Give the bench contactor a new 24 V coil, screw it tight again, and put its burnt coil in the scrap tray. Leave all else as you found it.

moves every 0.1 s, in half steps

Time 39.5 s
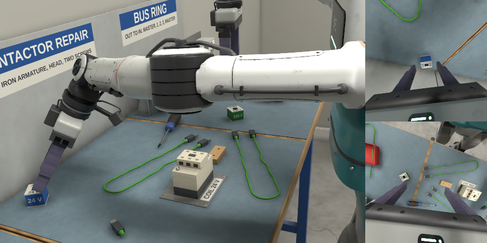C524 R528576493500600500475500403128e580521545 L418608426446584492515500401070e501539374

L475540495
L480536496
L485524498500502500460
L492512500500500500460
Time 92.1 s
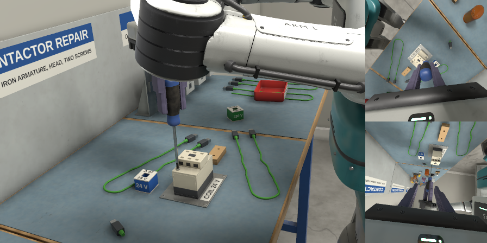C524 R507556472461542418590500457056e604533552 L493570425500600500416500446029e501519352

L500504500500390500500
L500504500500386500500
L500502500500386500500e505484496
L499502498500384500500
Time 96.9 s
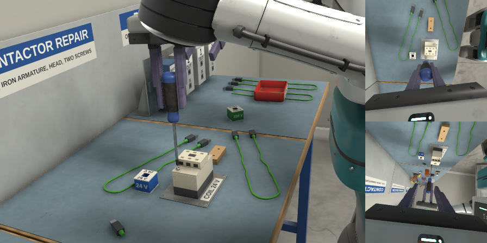C524 R507556472461542418590500457056e604533552 L493569425500600500594500467029e504511351

L500500500500616500500e494514502
L500500500500616500500
L500498500498614501500
L498500501498614501500
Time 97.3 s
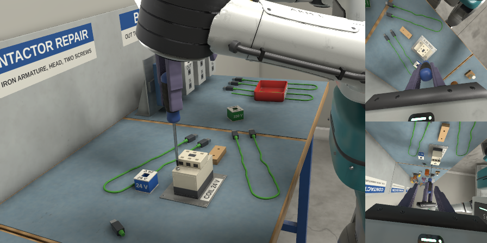C524 R507556472461542418590500457056e604533552 L493569425500600500536500407029e503514351

L499500502500616500500
L501502502500608500500e497512503
L500508500500566500500
L500514500500516500500
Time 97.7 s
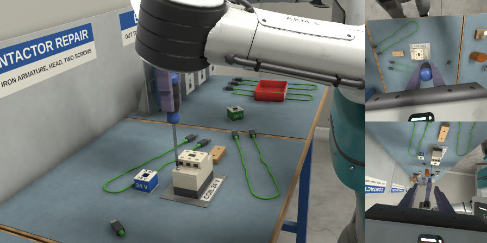C524 R507556472461542418590500457056e604533552 L492569425500600500466500406029e502517352

L500510500500456500500
L500504500500408500500
L502502499500388500500
L502502499500386500500e506482494
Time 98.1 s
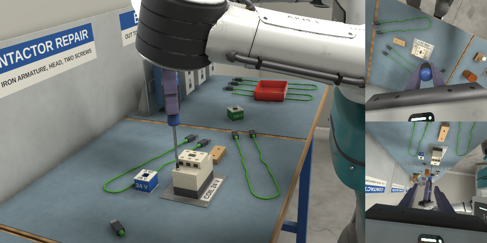C524 R507556472461542418590500457056e604533552 L492570425500600500520500402029e502516351

L502502499500386500500
L500502500502384499500
L500502500502384499500
L500502500502386499500e507480496
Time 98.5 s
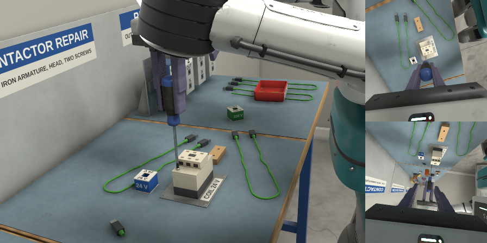C524 R507556472461542418590500457056e604533552 L493570425500600500588500452029e503513351

L500502500500386500500
L501502502500384500500
L501502502500384500500
L500502500500386500500
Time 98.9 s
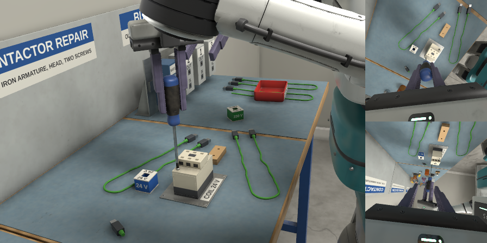C524 R507556472461542418590500457056e604533552 L493570425500600500593500536029e505508351

L500502500501386502500e510476497
L501502502501384502500
L501502502500384500500
L499502502500386500500
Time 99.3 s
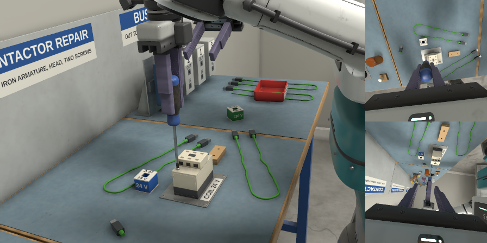C524 R507556472461542418590500457056e604533552 L493570425500600500532500595029e507504351

L498502501500386500500e513474502
L500502500501384502500
L500502500501384502500
L498502501500386500500
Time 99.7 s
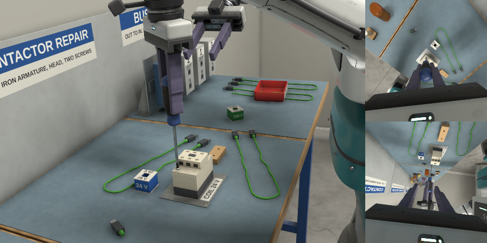C524 R507556472461542418590500457056e604533552 L493570425500600500449500586029e510498352

L498502501500386500500e517472509
L498500501500392500500
L500494500500432500500
L500488500500484500500
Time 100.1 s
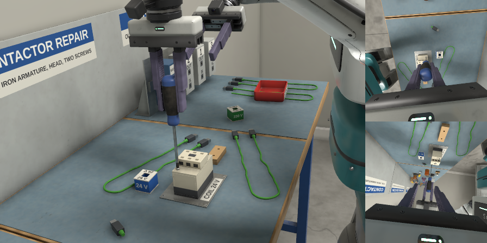C524 R507556472461542418590500457056e604533552 L493570425500600500405500531029e513493353

L500488500500546500500
L500494500500592500500
L500498500500612500500
L500500500500614500500
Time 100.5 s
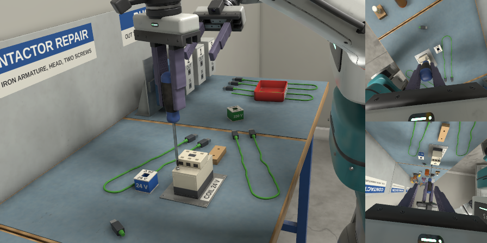C524 R507556472461542418590500457056e604533552 L493568425500600500436500577029e511497352

L500500500501614502500e488520495
L500500500501614502500
L501498498500614500500
L499500498500616500500
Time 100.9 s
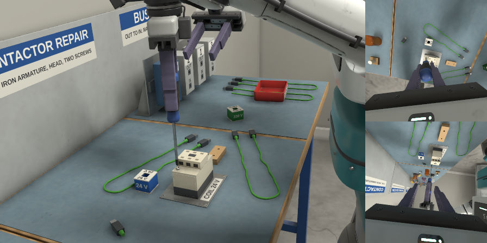C524 R507556472461542418590500457056e604533552 L493568425500600500517500599029e508502351

L500500500500616500500
L500500500498614501500
L500500500500614500500e492516502
L500500500500616500500
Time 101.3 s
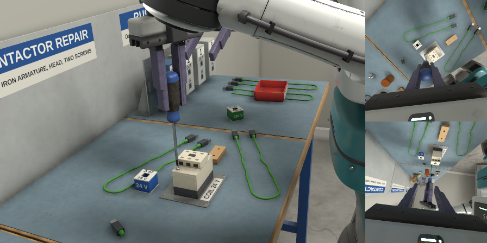C524 R507556472461542418590500457056e604533552 L493568425500600500586500551029e505507351

L499500498500616500500
L500500500500614500500
L498500501500614500500
L500500500500614500500
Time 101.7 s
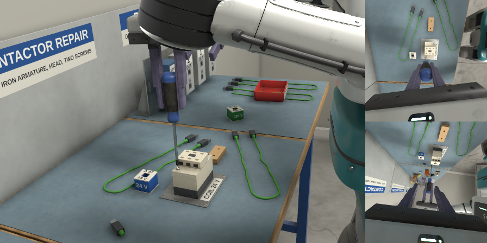C524 R507556472461542418590500457056e604533552 L493568425500600500594500467029e504512351

L500500500500616500500e496512501
L500498500498616501500
L498498501498614501500
L499500502500614500500
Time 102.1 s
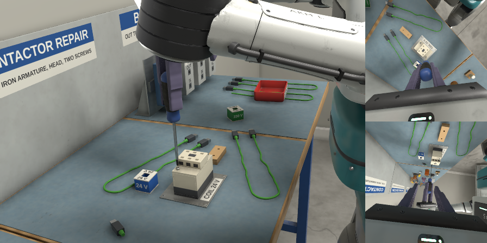C524 R507556472461542418590500457056e604533552 L493568425500600500536500407029e502515352

L501500502500616500500
L500502500500608500500
L500508500500566500500
L500514500498524501500
